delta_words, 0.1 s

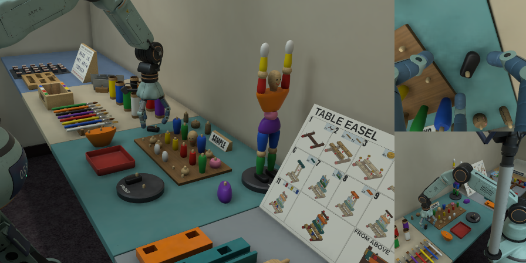R -158 543 1348, 0 100 -1, 43 1 90, 78, tips 0 -47 147, 40 23 146, -41 23 147. Base. Camera 593, 1 40 92, 100 -2 0

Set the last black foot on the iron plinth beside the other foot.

R down 3 ccw 2 close 13t500509500i493496500m508496500 B500500500
